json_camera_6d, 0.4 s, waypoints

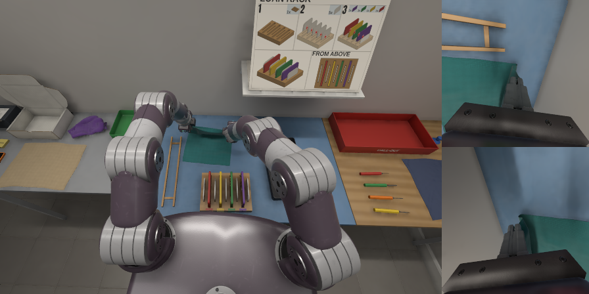R 58 -82 994, 4 -13 99, -7 99 13, 2. L -162 -101 1001, 3 18 98, 8 -98 17, 2. Base. Head 5 57. Camera 1675, 0 -54 -84
{"right": {"position": [0.058, -0.082, 0.994], "rotation": [0.997, 0.073, -0.035, -0.068, 0.989, 0.129], "gripper": 0.002}, "left": {"position": [-0.162, -0.101, 1.001], "rotation": [-0.997, -0.069, 0.042, 0.075, -0.982, 0.175], "gripper": 0.002}, "base": [0.000, 0.000, 0.000], "head": [0.080, 0.998]}

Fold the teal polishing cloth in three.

{"right": {"position": [0.056, -0.053, 1.000], "rotation": [0.997, 0.074, -0.034, -0.068, 0.985, 0.157], "gripper": 0.000}, "left": {"position": [-0.163, -0.073, 1.007], "rotation": [-0.997, -0.069, 0.042, 0.075, -0.984, 0.162], "gripper": 0.001}, "base": [0.000, 0.000, 0.000], "head": [0.081, 0.998]}
